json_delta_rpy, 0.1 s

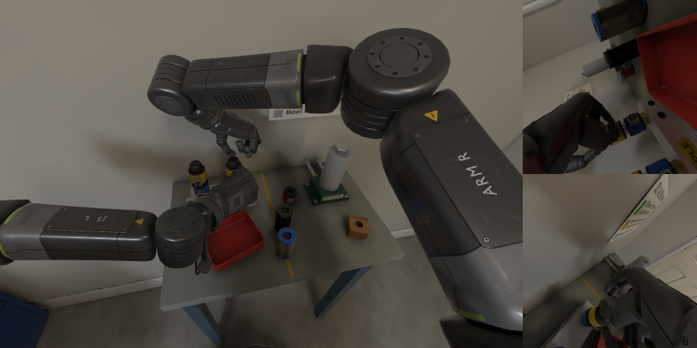R 552 -60 966, 2 -1 -100, 28 -96 2, 19, tips 23 36 120, 23 71 126, 6 70 125, -10 40 66, -21 39 59. L 504 -47 928, 95 -1 -32, 1 100 0, 5, tips 16 -33 124, 16 -60 125, 7 -45 62, -10 -43 56, -22 -42 51. Base. Head -12 38. Camera 140 -20 1305, 69 -17 -71, -21 -98 2

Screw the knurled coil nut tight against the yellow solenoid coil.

{"right": {"position": {"x": -1.0, "y": 1.0, "z": -0.1}, "rotation": {"roll": -0.1, "pitch": 0.1, "yaw": 4.9}, "grip": 0.53, "thumb": {"thumb_x": -1.9, "thumb_y": -0.7, "thumb_z": -0.6}}, "left": {"position": {"x": 0.3, "y": -0.3, "z": -0.2}, "grip": 0.00}}
